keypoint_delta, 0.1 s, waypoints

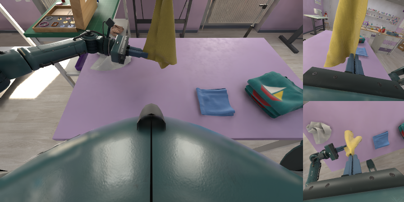R 43 92 430, -1 100 1, 99 1 -16, 2. L -26 315 424, 98 19 -7, -7 1 -100, 2. Base. Head 0 57. Camera 1310, 0 84 54, 100 0 0

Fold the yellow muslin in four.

R513506504506500495498500505 L490471503488542506488542498 B500500500 E500497
